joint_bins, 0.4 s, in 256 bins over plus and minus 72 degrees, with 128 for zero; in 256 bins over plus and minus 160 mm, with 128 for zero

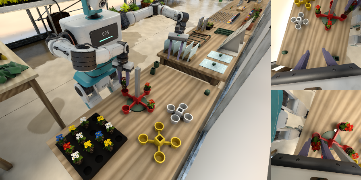R joints 101 10 -105 122 -87 74 5, 274 -2 138, 0 -1 -100, 97 26 0, 42. L joints 125 75 -121 103 -67 77 -46, 442 343 240, 11 -32 -94, -94 -34 0, 58. Torso joints 324. Base. Camera 787 -501 749, -46 56 -69, 77 64 0

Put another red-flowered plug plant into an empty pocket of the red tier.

127 127 127 128 127 128 128 81 128 128 128 128 128 128 128 115 128 128 128 128
